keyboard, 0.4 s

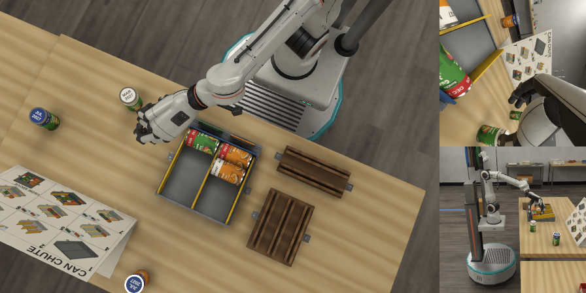R -184 1079 268, -57 74 37, -54 1 -84, 75, tips 21 18 177, 34 114 179, 9 114 178, -14 57 94, -31 56 85. Base. Camera 1220, 1 99 16, 100 -1 0

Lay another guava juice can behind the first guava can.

> a45 f10 w43 i7 e1 j12
